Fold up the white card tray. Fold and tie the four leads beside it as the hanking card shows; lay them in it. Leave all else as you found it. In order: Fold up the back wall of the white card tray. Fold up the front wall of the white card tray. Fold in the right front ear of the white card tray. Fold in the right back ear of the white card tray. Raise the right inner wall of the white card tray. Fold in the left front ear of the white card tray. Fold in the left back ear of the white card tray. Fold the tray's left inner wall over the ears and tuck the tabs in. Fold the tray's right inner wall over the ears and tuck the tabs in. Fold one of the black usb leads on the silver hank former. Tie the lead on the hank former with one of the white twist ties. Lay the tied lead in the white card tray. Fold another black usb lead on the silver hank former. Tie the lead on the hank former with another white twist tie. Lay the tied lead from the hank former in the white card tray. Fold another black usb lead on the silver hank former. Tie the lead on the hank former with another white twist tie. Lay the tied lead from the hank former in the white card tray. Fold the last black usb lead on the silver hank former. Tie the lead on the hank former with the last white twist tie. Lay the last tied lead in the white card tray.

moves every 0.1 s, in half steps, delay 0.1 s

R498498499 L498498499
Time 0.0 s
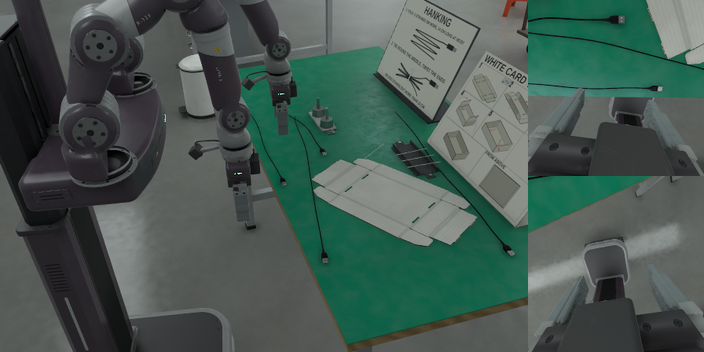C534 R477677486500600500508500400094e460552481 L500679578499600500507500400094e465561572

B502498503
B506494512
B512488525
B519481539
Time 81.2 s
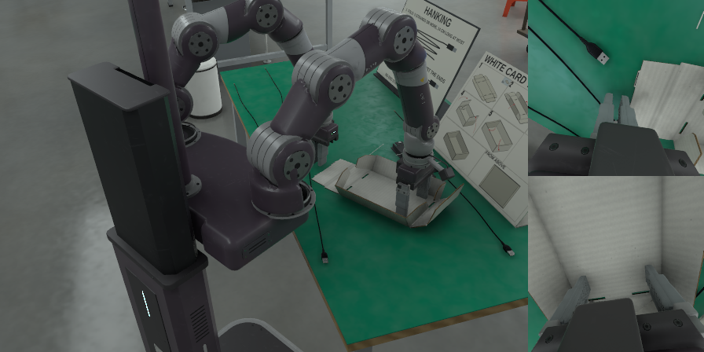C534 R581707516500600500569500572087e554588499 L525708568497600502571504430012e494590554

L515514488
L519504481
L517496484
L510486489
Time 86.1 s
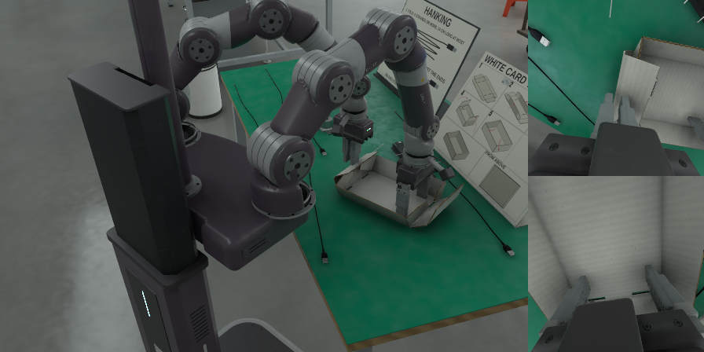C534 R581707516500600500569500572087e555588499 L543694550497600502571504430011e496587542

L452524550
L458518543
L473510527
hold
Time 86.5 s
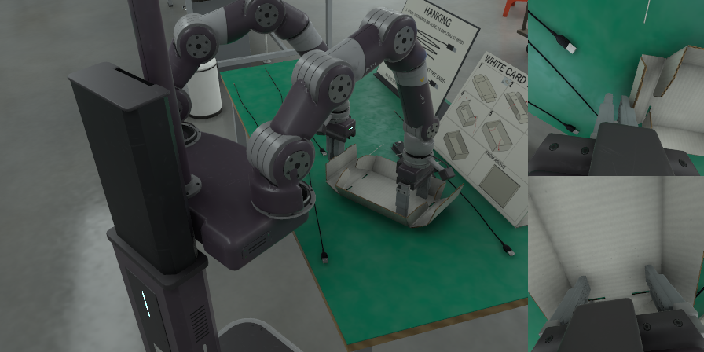C534 R581707516500600500569500572087e555588499 L534698559498600502571503430012e493586548

hold
hold
R496480498499500502493
R497438496
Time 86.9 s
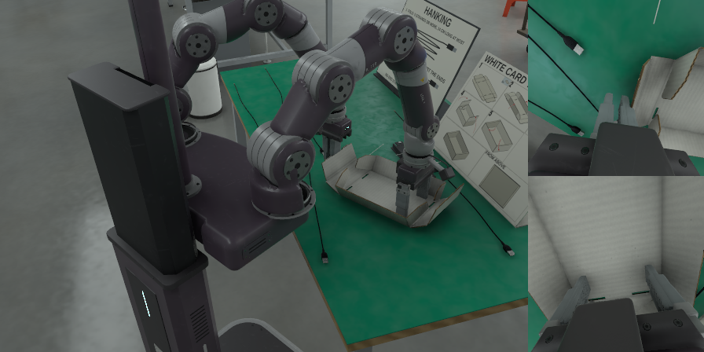C534 R581707516500600500569500572087e554587499 L533698560497600502571504430012e493586548

R506408492
R512408481
R533436463
R551470450 L497500501
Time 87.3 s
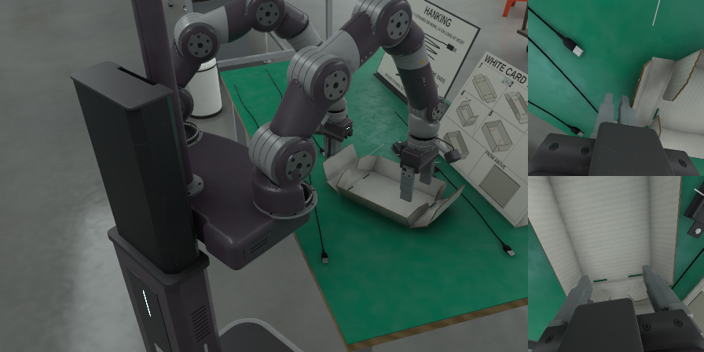C534 R583691514500600500569500572080e549576492 L534698560497600502571504430012e493586547

R543502459
R523520478
R505524491
R496522498
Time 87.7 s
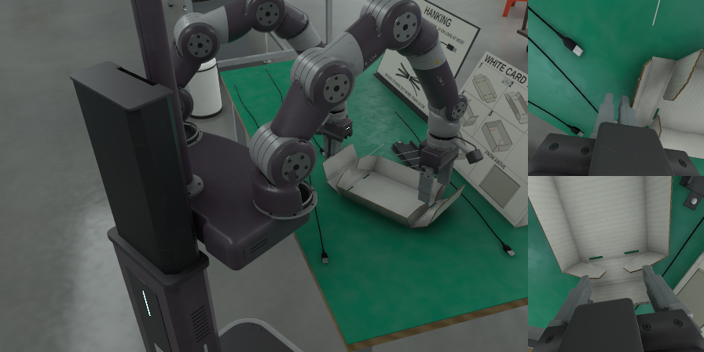C534 R590692507499600500569501572080e553579489 L534698560497600502571504430012e493586548

R495516502
R494514504500500500487
R492516507
R491516509500500500485
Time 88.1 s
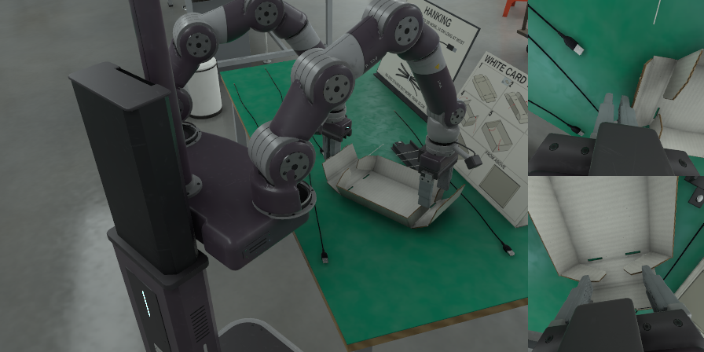C534 R590694507500600500569500572065e554580490 L533698560497600502571504430012e493586548

R487518507
R487516507499500502490
R487518507
R491514504
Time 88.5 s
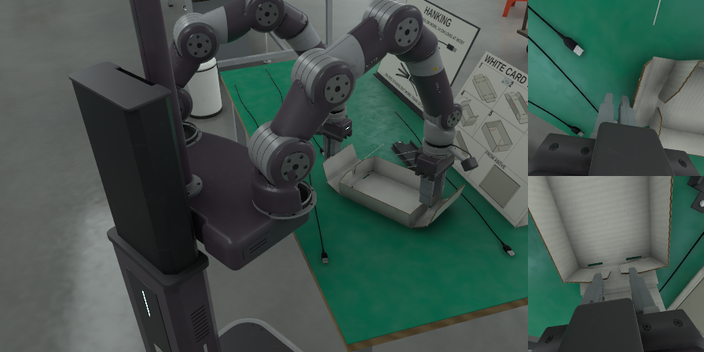C534 R589696508500600500569500572037e554581491 L533698560497600502571504430012e493586548

R494516504
hold
hold
hold
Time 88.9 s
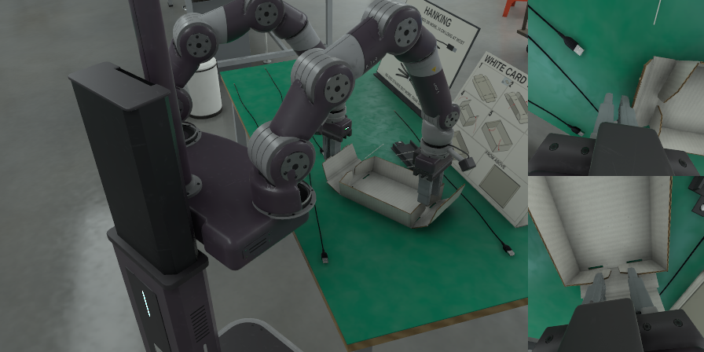C534 R588696509500600500569500572036e554581491 L533698560497600502571504430012e493586548

L509498491
L519498481
L524498474
L524496474
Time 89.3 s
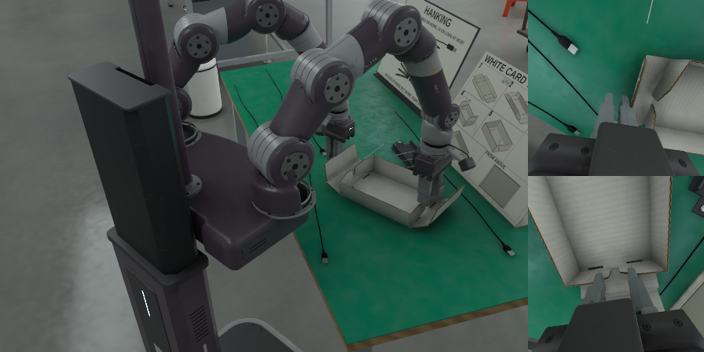C534 R588696509500600500569500572037e554581491 L536698557497600502571504430011e495587546

L523490476
L523484476
L523486476
L526488475
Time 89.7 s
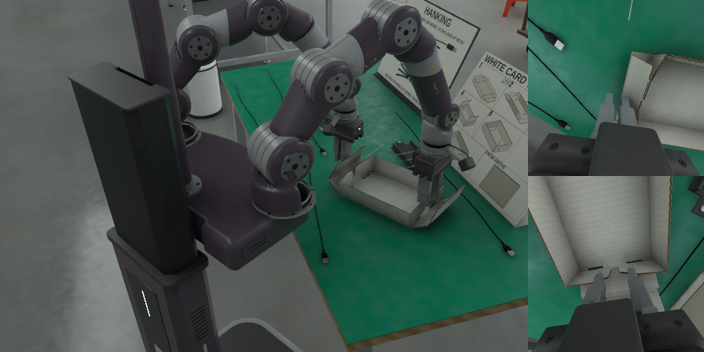C534 R588696509500600500569500572037e554581491 L541695552497600502572504430011e496587543

L526492475
L523496476
L519500481
L514504487498500499512
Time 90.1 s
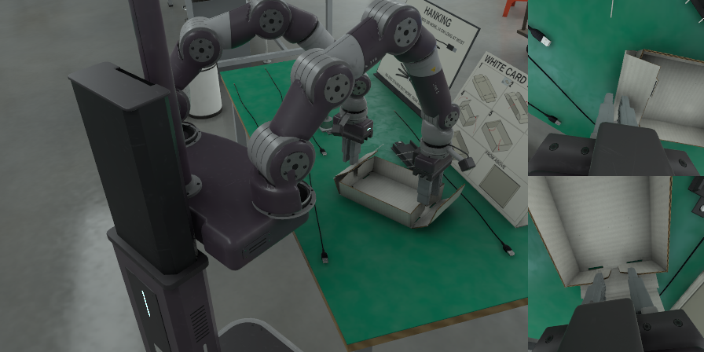C534 R588696509500600500569500572037e554581491 L546693547497600502572504430014e498588540

L505510496497500496500
L498516504496500494505
L495520504
L499520502498500499500
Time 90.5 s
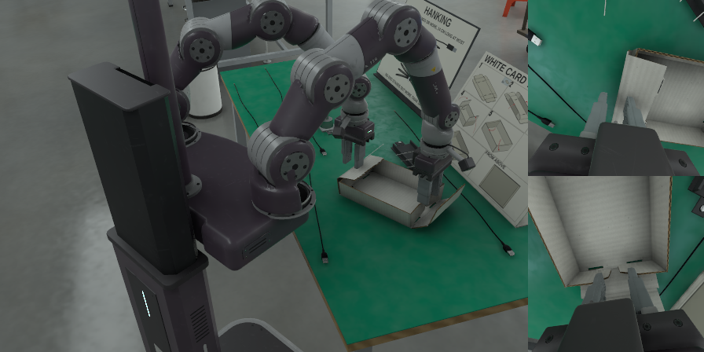C534 R588696509500600500569500572036e554581491 L546695547500600500572500430028e498589541

L500518500
L499518502
hold
L496518503501500503503
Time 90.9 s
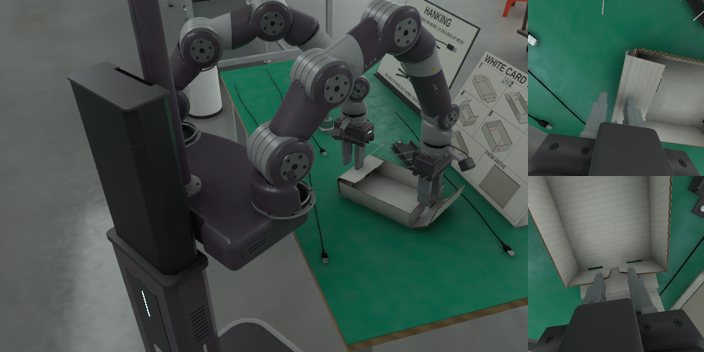C534 R588696509500600501569500572036e554581491 L547696547501600499572499430028e498589541

L496518503501500503503
hold
hold
hold
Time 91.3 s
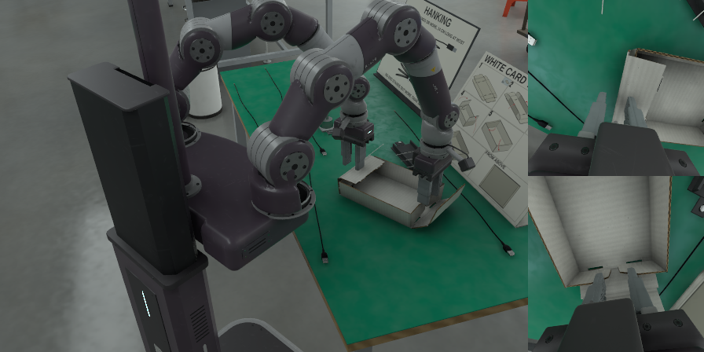C534 R588696509500600501569499572036e554581491 L547696547501600499572498430031e498589541

R496492500497500501517
R492474503497500501534
R486470513
R477476524500500500510
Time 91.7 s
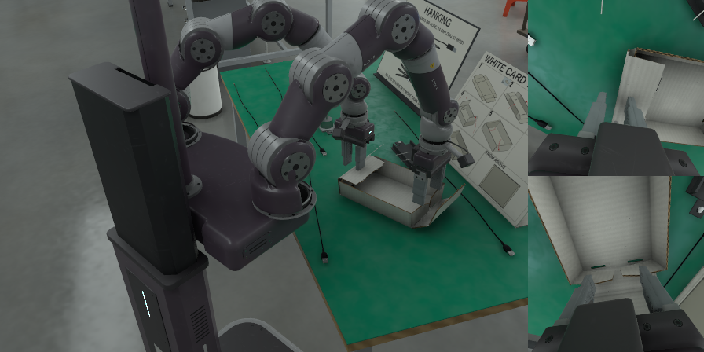C534 R587692510500600500569500572070e551578491 L547696547501600499572499430031e498589541

R470504527
R474534525
R483560516
R492572507
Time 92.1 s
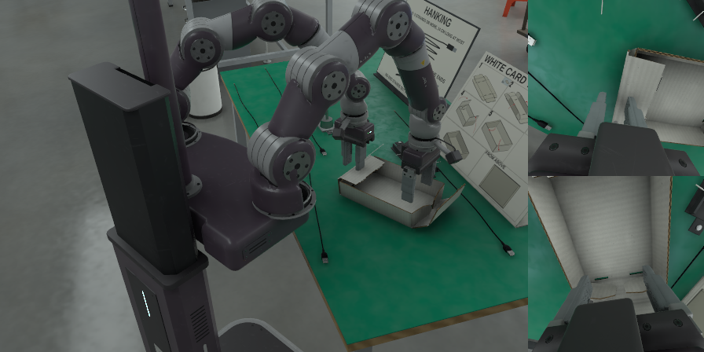C534 R581698515500600500569500572080e551581496 L547696547501600499572499430031e498589541

R497560501
R500540500
R499526502
R499522502 L496516503498500499497
